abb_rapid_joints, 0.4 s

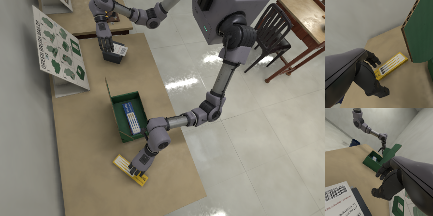R joints 32 5 88 66 -107 -65, 535 -125 931, -2 34 -94, -3 94 34, 34, tips 15 22 124, 23 71 125, 5 72 125, -13 72 121, -33 72 109. L joints 13 35 89 15 -71 34, 529 542 872, -1 -1 -100, -83 -55 1, 72, tips 15 -3 124, 24 -90 125, 5 -90 126, -15 -90 122, -37 -91 108. Torso joints 454. Base. Camera 574 608 1718, -26 -33 -91, -94 30 17
T_ROB_R: MoveAbsJ [31.8,5.3,87.6,66.4,-107.4,-65.1], vmax, fine, tool0;
T_ROB_R: g_MoveTo 34.0;
T_ROB_R: Set_thumb [15.0,22.5,124.2];
T_ROB_R: Set_index [22.7,71.3,125.0];
T_ROB_R: Set_middle [5.0,71.6,125.0];
T_ROB_R: Set_ring [-13.0,71.7,121.3];
T_ROB_R: Set_little [-33.3,71.8,109.0];
T_ROB_L: MoveAbsJ [13.2,34.6,88.7,14.8,-71.4,34.1], vmax, fine, tool0;
T_ROB_L: g_MoveTo 72.0;
T_ROB_L: Set_thumb [14.8,-3.2,124.2];
T_ROB_L: Set_index [24.5,-90.2,125.1];
T_ROB_L: Set_middle [5.0,-90.2,125.5];
T_ROB_L: Set_ring [-14.6,-89.9,122.1];
T_ROB_L: Set_little [-37.2,-90.7,108.5];
Set_torso [453.9];
Set_base [0.0,0.0,0.0];

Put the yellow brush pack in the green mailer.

T_ROB_R: MoveAbsJ [31.6,5.3,87.9,66.5,-107.4,-64.9], vmax, fine, tool0;
T_ROB_R: g_MoveTo 33.8;
T_ROB_R: Set_thumb [15.2,22.4,124.2];
T_ROB_R: Set_index [22.8,71.8,125.0];
T_ROB_R: Set_middle [5.0,70.8,124.9];
T_ROB_R: Set_ring [-12.8,71.4,121.2];
T_ROB_R: Set_little [-32.7,71.3,108.9];
T_ROB_L: MoveAbsJ [25.8,28.6,67.8,8.3,-63.5,29.8], vmax, fine, tool0;
T_ROB_L: g_MoveTo 71.5;
T_ROB_L: Set_thumb [14.9,-2.9,124.2];
T_ROB_L: Set_index [23.9,-89.6,124.8];
T_ROB_L: Set_middle [5.0,-89.9,124.8];
T_ROB_L: Set_ring [-14.2,-89.7,122.1];
T_ROB_L: Set_little [-37.0,-90.4,108.6];
Set_base [-0.1,0.1,0.0];
